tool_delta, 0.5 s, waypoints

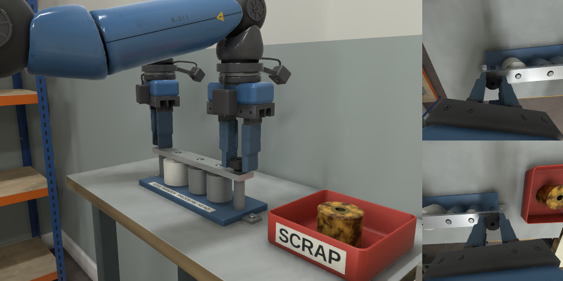R 43 148 545, 0 100 0, 73 0 -69, 31. L -102 150 716, 0 100 0, 41 0 -91, 30. Base. Camera 239, 0 21 98, 100 1 0

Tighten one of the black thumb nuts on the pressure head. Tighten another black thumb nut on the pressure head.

R499501500500500408511 L501500500500500408512 B500500500
